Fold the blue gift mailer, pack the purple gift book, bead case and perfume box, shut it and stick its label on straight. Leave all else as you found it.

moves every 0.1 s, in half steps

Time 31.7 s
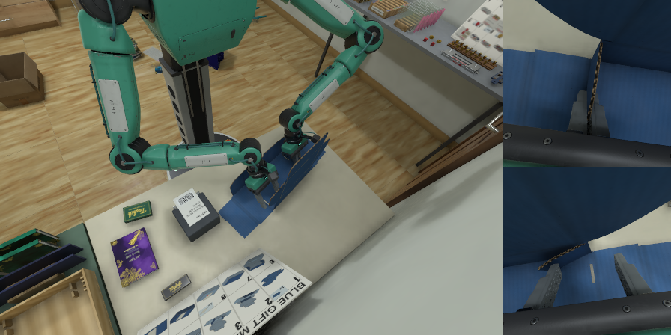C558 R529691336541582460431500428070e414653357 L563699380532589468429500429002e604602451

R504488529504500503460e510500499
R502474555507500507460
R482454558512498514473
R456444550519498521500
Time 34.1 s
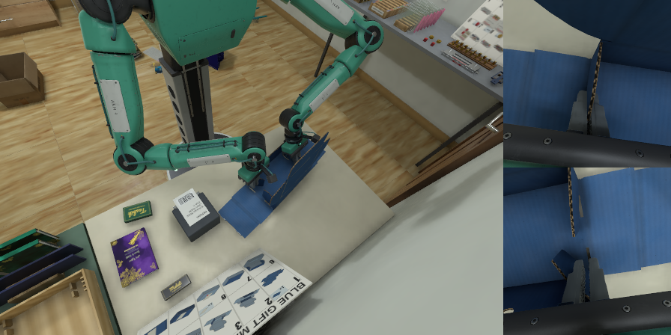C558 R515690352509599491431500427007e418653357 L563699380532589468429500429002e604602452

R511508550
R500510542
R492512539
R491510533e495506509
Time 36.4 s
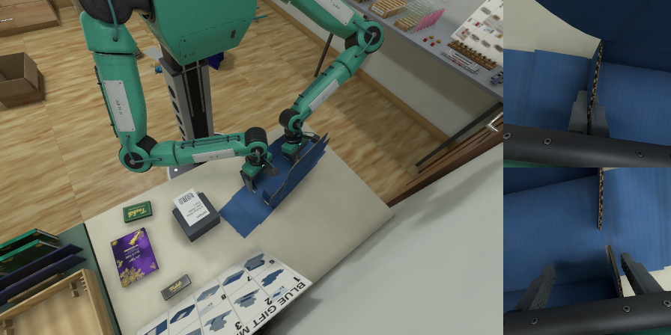C558 R518694355516598484430500428086e418655359 L563699380532589468429500429002e604602451

R489518448463500460500
R496522455469500465500
R509522465476500472500
R523520469484500484500e492498501
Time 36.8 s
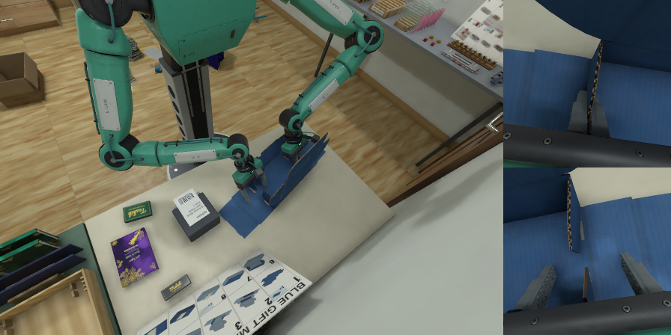C558 R517698346537586465431500428086e404655361 L563699380532589468429501429002e604602451

R527520469493500493500
R524530471
R515534478496500497500
R503530490
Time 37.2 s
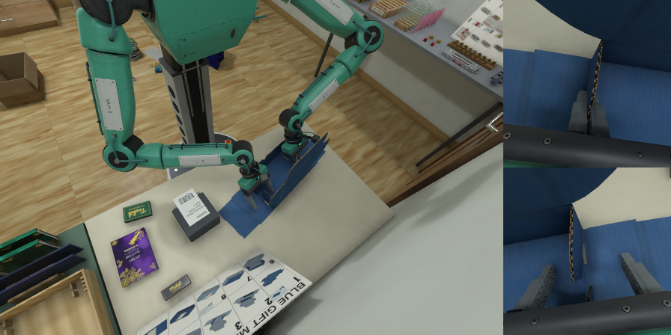C558 R523699340540583461430500428086e409654359 L563699380532589468429500429002e604602451

hold
hold
R496524499
R498524498
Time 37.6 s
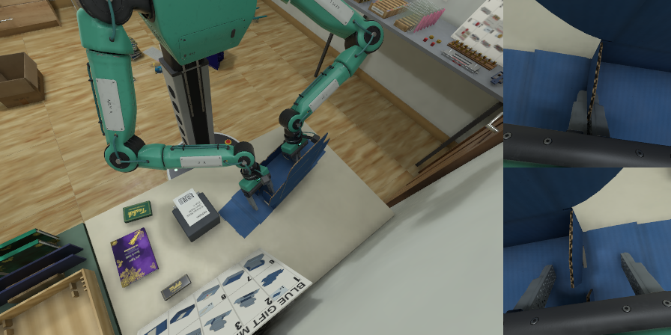C558 R524700339540583462430500428086e410654359 L563699380532589468429500429002e604602451

R496524497
R496522499
hold
hold
R494522499497500495460
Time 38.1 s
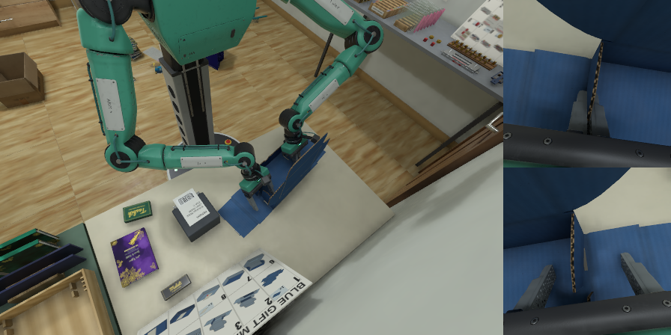C558 R525700339540583462431500428086e410654359 L563699380532589468429500430002e604602451

R494522499497500495460
R494522499497500495460
R496522499497498495460
R496520499495498495460
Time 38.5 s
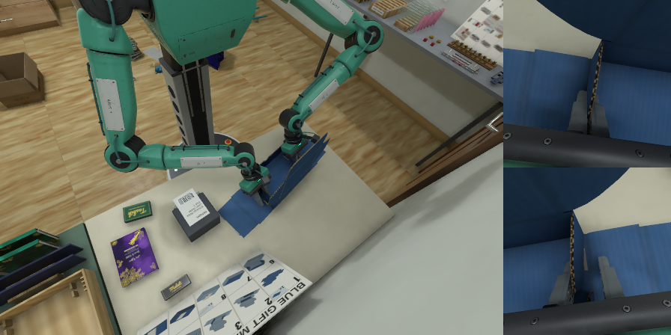C558 R525700339540583462431500428021e410654359 L563699380532589468429500430002e604602451

R494520499495500495500
hold
hold
hold
hold
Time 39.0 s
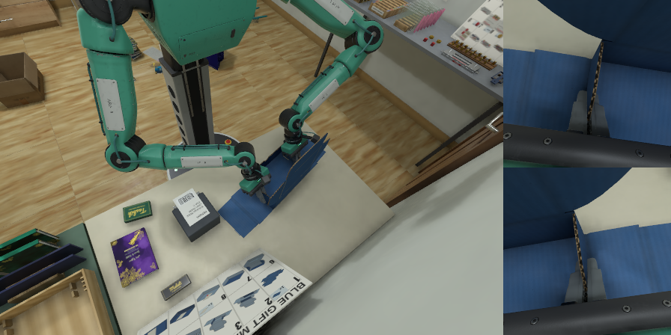C558 R525700339540583461430499428003e410654359 L563699380532589468429500430002e604602451

R496522499 L500500500500500500500
hold
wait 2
L498500498
L498498500
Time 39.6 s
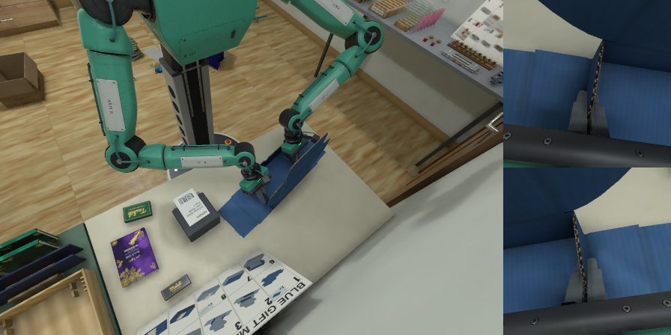C558 R525700339540583461430499428003e410655359 L563699380532589468429500430002e604602451

hold
hold
hold
L498500500500500500514
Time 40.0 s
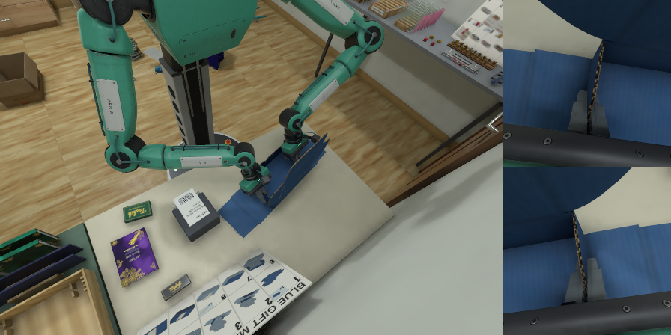C558 R525700339540583461430500428003e409655359 L563699380532589468429501430002e604602451

L498500500500500500507
hold
L502498502501498504500
L501496506505498507500
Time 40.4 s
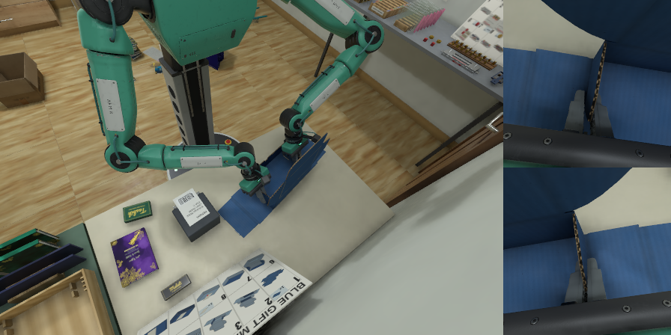C558 R524700339540583461431500428003e409654359 L564698380531590469429500429009e604602452

L483488522510498512500
L466480542514498516500
L485478563516500516500e521472535
L521482580514500514500e529462563
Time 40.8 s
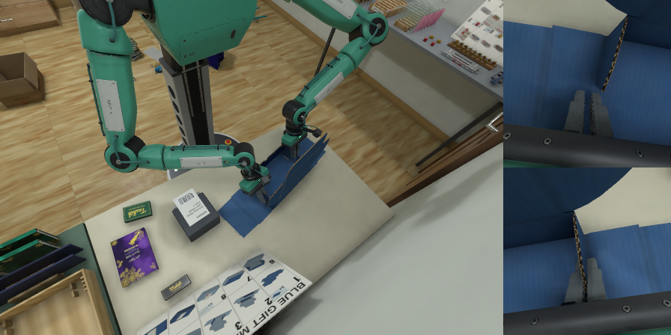C558 R524700339540583461431500428003e409655359 L561694391521595479430500429009e607598456

L548486588512500512500e532458587
L556490589512500512500e527458595
L536490586510500512500e516466583
L503494581509500509500e509480566
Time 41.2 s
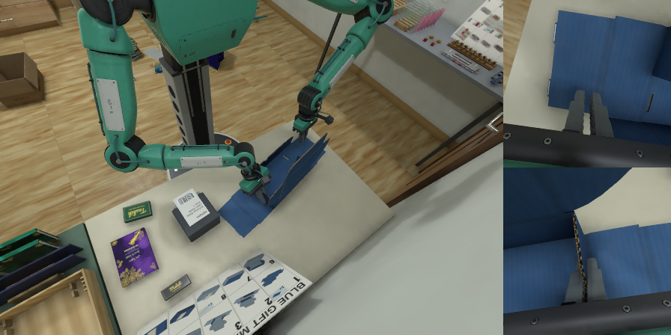C558 R525700339540583461431500428003e409654359 L570692410513598487430499429009e613590476

L468496570507500505500e502498541
L445500557506500503500e498512516
L443500516504500503500
L453502475
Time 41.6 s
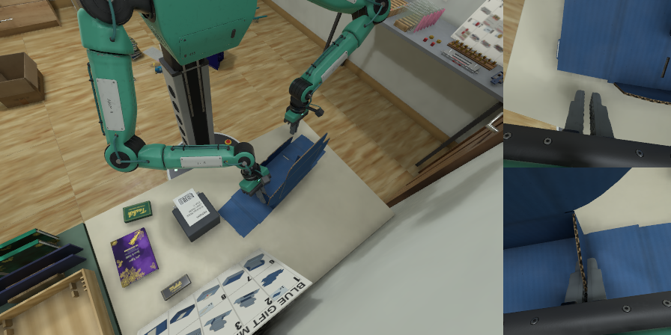C558 R525700339540583461431500428003e409655359 L561692419510599490430500429009e613591480

L464502452
L471502447
L491500450504500503500
L511500453507500507500e497488461
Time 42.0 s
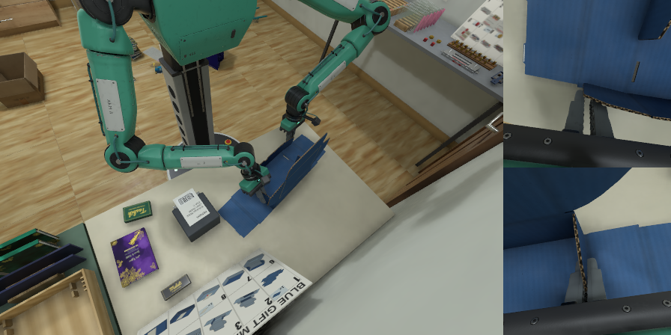C558 R525700339540583461431500428003e409655359 L556693408509599492430501429008e611595468

L521500451507500509500e499482465
L524500447507500509500e497486465
L512500445509500509500
L498498443507500509500
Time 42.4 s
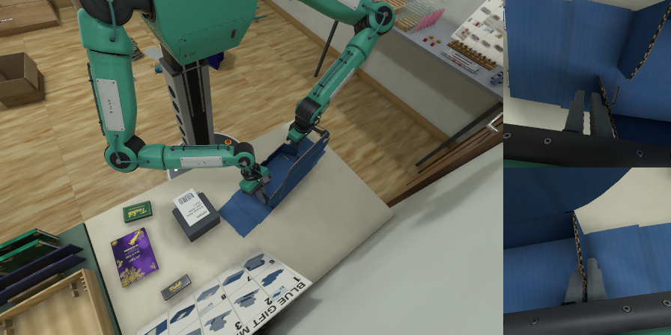C558 R525700339540583461431500428003e409654359 L559693396502600498430500429008e610592460

L484498445505500505500
L473498448504500503500
L458498456
L448500466e479512451
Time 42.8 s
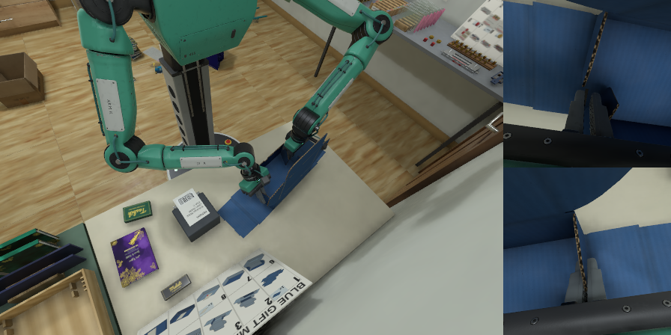C558 R524700338540583461431500428003e409654359 L554693387499600501430500429008e606594450

L450500483e482508459
L454498495
L459498504
L465498505
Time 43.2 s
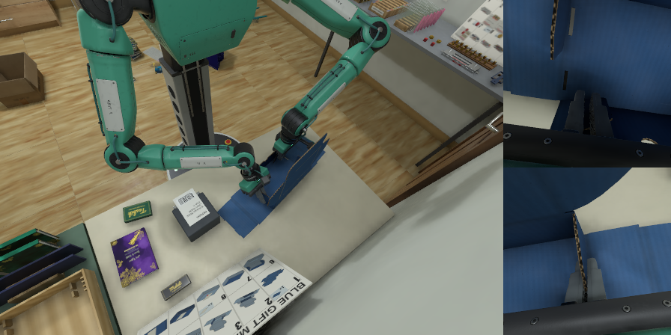C558 R524700338540583461431500428003e409654359 L544693385500600500430500429008e603596443

L477500505
hold
hold
hold
L502462502495500495500
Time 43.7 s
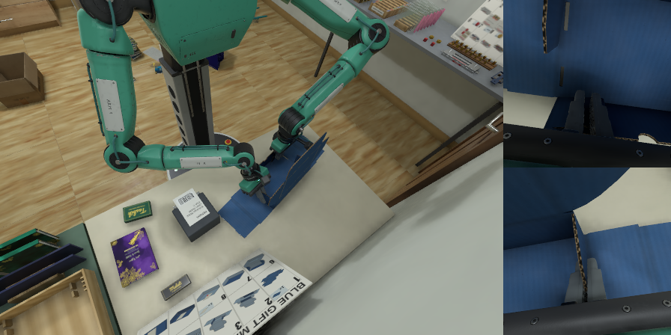C558 R525700339541583462431500427003e409654359 L542693385500600500430500429008e602597442

L511426506488498488500e520456515
L538420516486496486500e529444535
L563438525490498488500
R496522499496502497500 L581470538
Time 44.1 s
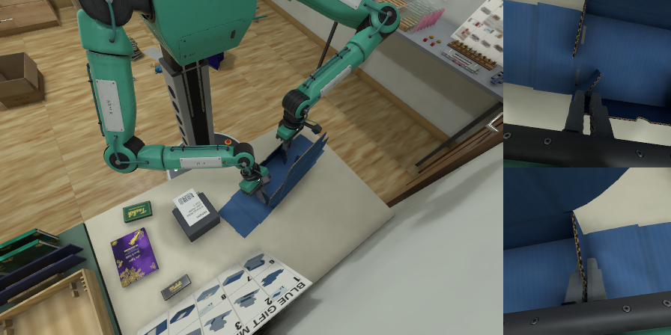C558 R525700339541583462431500427003e409655359 L549678389508599491431499427009e608587450

L588498549
L589514555504500503500e523480590
L587520555e516482583
L581528556506500503500e511488576
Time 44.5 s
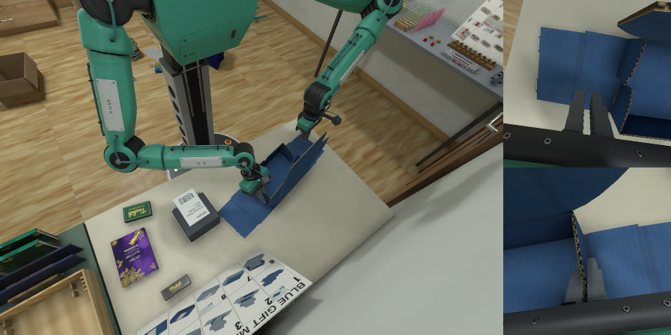C558 R525700339541583462431500427003e409654359 L566679398508599492431499427009e614582470

L576536559507500505500e508494574
L572542559507500507500e503498563
L566550558507500507500
L552556548507500507500
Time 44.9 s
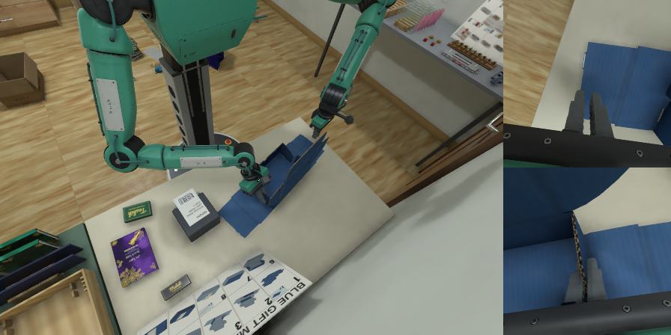C558 R525700339540583462431500427003e409654359 L585689412502600497431500428009e615582484

L535558535505500505500
L518546517
L503534505502500500500
L496522497
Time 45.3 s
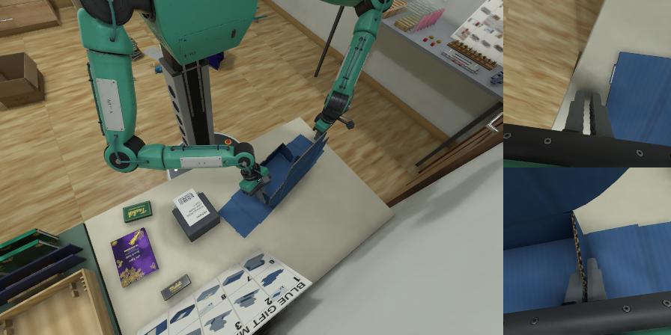C558 R525700339540583462431500427003e409654359 L590699417500600500431500428009e614586485

L496514497
L498508500
hold
hold
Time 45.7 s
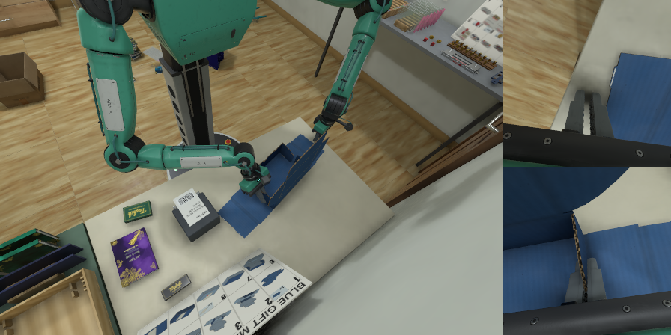C558 R525700339540583462431500427003e409654359 L590701417500600500431500428009e614587484

L492504497
L485502492e500500484
L480502487
L482500487500498500500
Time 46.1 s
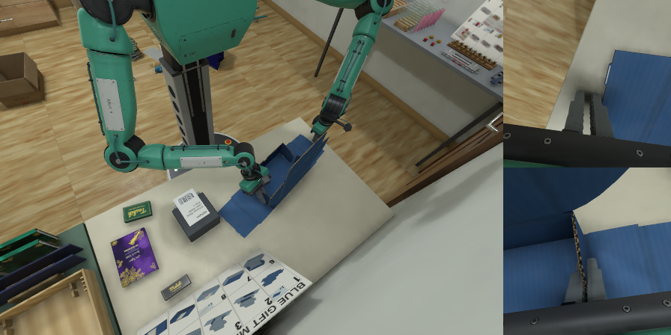C558 R525700339540583462431500427003e409654359 L589701416500600500431500428009e614587482

L487490492
L493480495
L491468493
L488462488
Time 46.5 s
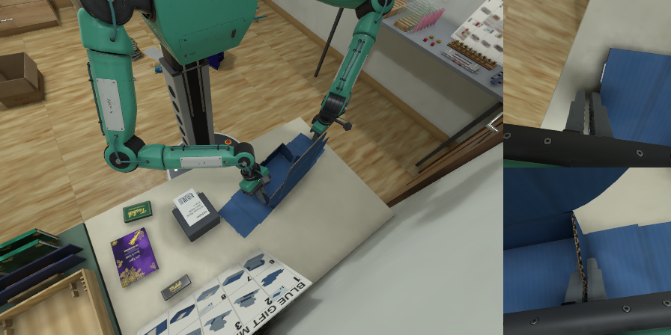C558 R525700339540583462431500427003e409654359 L587698415501600500432501427008e614586482

L484458484498502502500
L481462479493502505500
L474476472478500511500
L470488467464500515500e498500540
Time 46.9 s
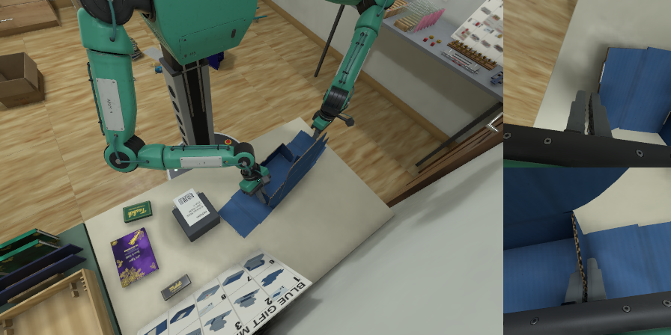C558 R524700339540583462431500427003e409654359 L585691412499600497432497427006e614583486

L473496474470502512500
hold
hold
hold
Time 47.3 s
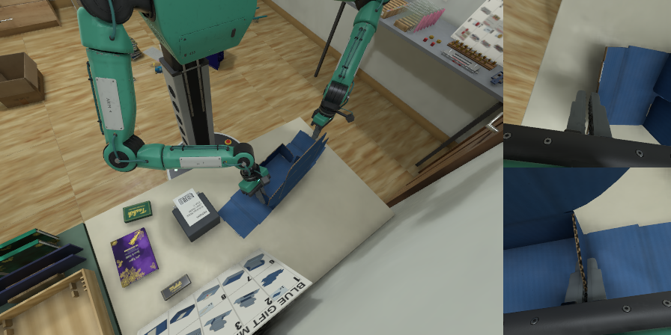C558 R524700338540583462431500427003e409654358 L582689409493598482432482429006e614583490

hold
L496506499502502502500
L507504509504502501500
L516510518510500497500
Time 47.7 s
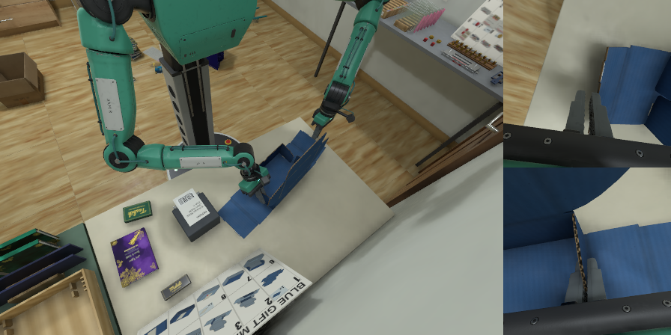C558 R524700338540583462431500427003e409654359 L583689410493598484432483429008e614582491

L521516525515500496500
L519524523517500494500
L515532520517500492500
L510536512515500492500
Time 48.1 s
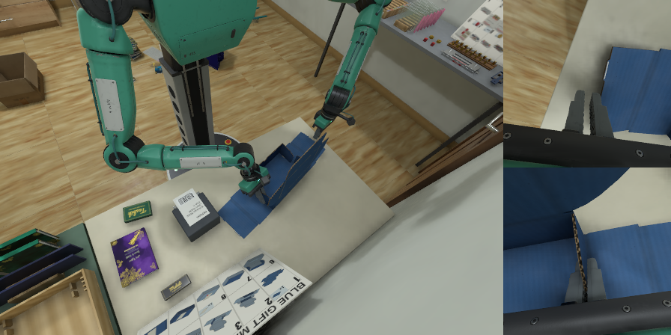C558 R524700338540583462431500427003e409654359 L587693415496600494431493428009e614584488

L503534505509500493500
L500520502
hold
hold
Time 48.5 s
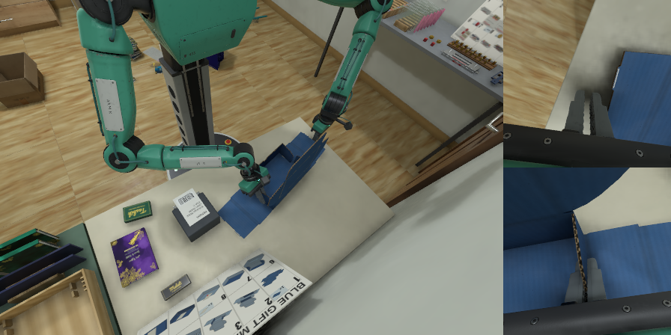C558 R524700338540583462431500427003e409654359 L588699416500600500431500427009e614586484

hold
hold
L498498498
L496498497
hold
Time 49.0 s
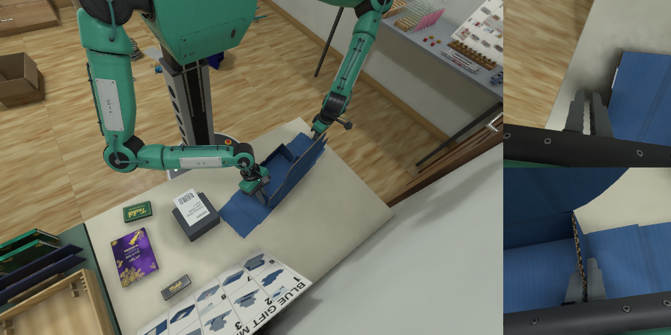C558 R524700338540583462431500427003e409654359 L588699416500600499431500427009e614586484

hold
hold
L491498493
L484496486502498500500e501498478
L484486486e501496480
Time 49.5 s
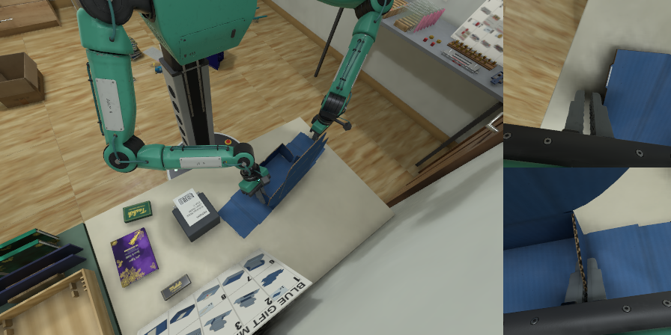C558 R524700338540583462431500427003e409654359 L586698414500600500432500427009e614586482

L486476486500500500500e502490488
L484470486496500501500
L480468481491500505500
L475472474479502509500
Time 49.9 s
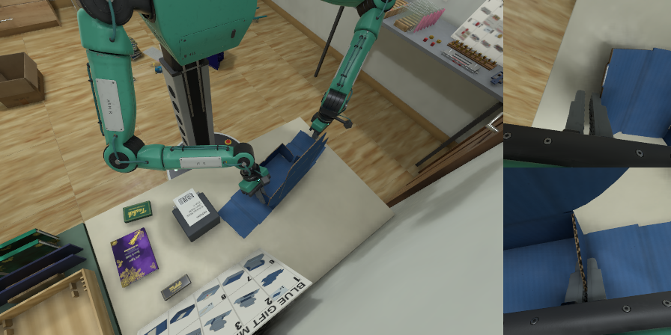C558 R524700338540583462431500427003e409654359 L584692412499600497432497427008e614584482

L472478472466502513500
L480488481474502510500
L491496493
hold
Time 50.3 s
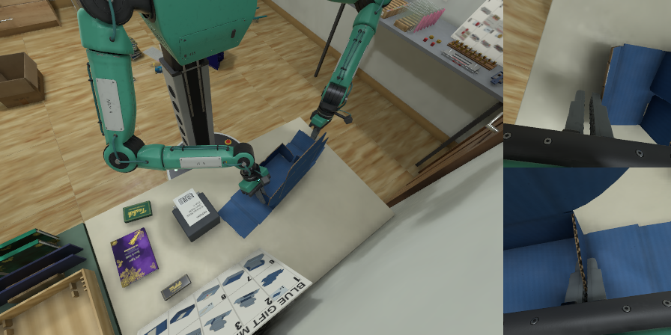C558 R524700338540583462431500427003e409654358 L580689408492598482432481429008e614584489

hold
L495508493485500508540
L492510489469502516540
L482490473465504515540
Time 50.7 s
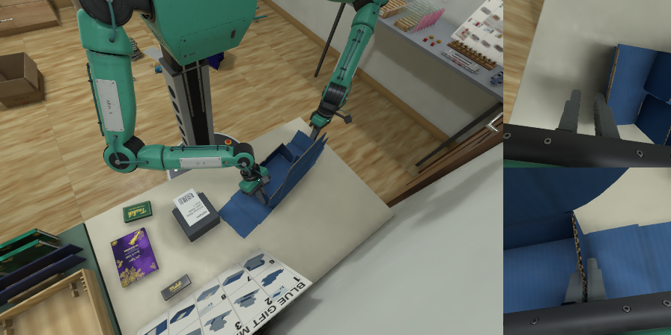C558 R524700338540583462431500427003e409654359 L580690407488596474433473431018e614585494

L468466455468504512527
L456458439468504510500e500502498
L451464434468506512500
R498520502 L451476436471506518500
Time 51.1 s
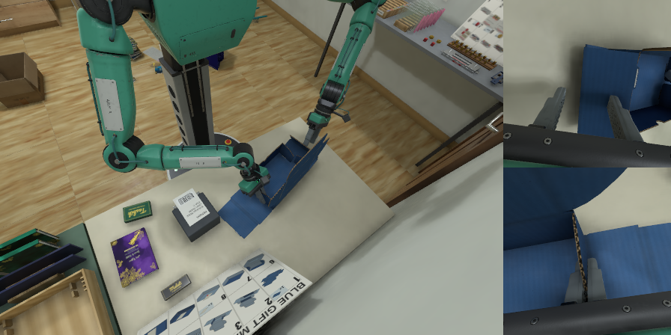C558 R524700338541583462431500427003e409654359 L571683396477584451434449445056e613586494

R498516502 L452488441475506519500
R498512502500500498500 L453494447482504514500
R498508502500500500500 L452500455491502507500
R498504502 L454506467502500498500
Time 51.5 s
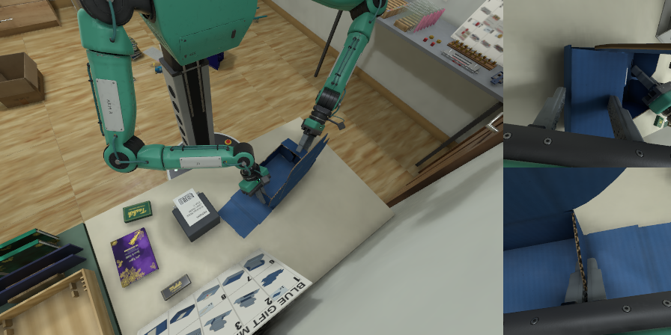C558 R524700338541583461431500427003e409654359 L561682384467574441438436454056e613592488

R498500502 L459510478512496490500
L470516486526492471500e489540448
R498498500500500500500 L483522492539486455500e488530413
L495526493542482447500
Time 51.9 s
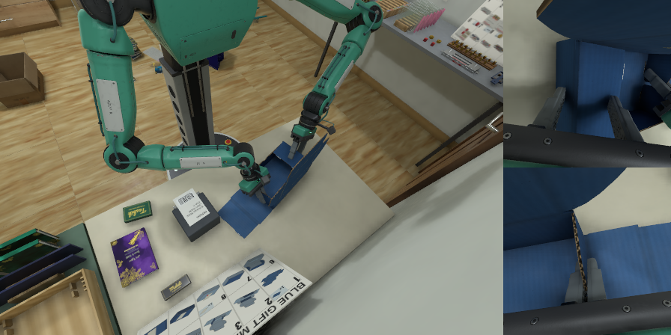C558 R524700338540583462432499427003e409654359 L555685380485587454431457441056e610600477

L505530497540482445500
R500500502 L514538504532482444500
L519540507522482447500e465532408
R500500502500500498500 L515526508511488467500
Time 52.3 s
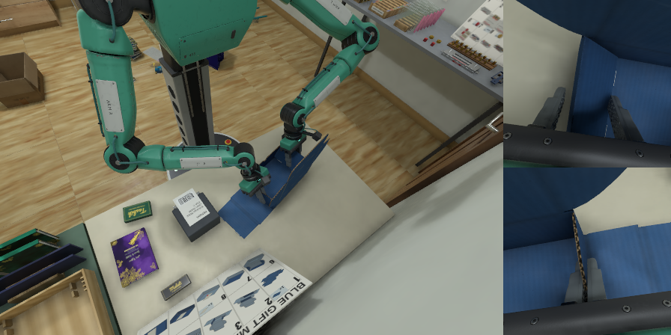C558 R524700338540583462432499427003e409654358 L557692380527593475432500426056e603607455

hold
L501500504
hold
hold
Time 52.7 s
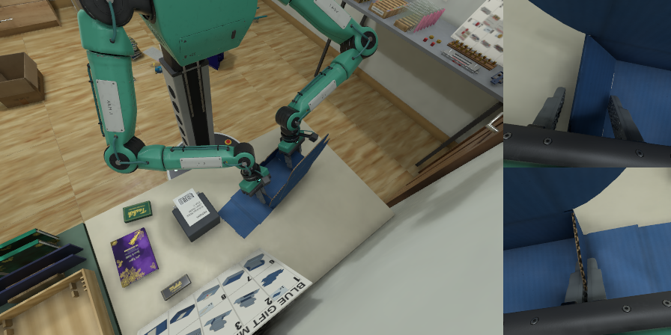C558 R524700338540583462431500427003e409654358 L558693380532592477434504425056e602608453

hold
L500500502
L499502504
hold
hold
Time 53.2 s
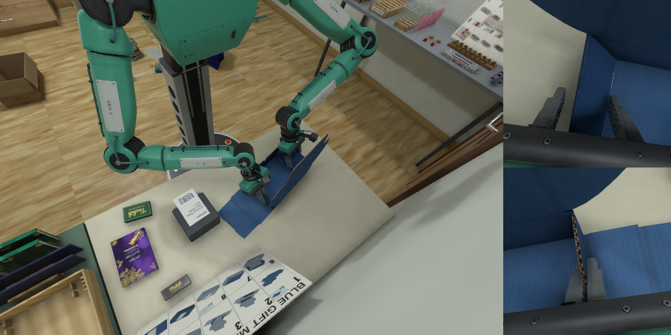C558 R524700338540583462431500427003e409654358 L558694381532592477434504425056e602608453

hold
L513504506496498485460
L527508512492496475460
L519506509493496481460
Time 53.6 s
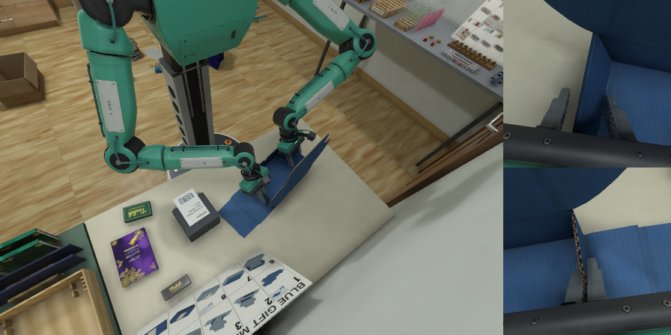C558 R525700339540583462431500427003e409655359 L560695381540588474435507424035e601610453

L511502508499498492478
hold
L506502503
L505506505
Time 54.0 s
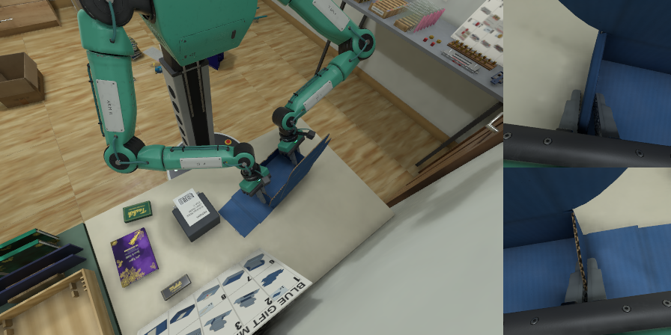C558 R525700339541583463432501427003e409654359 L561695382541587472435507424018e602610454

L503512505503496494493
L503514507
L503516507
L503522507503496494500
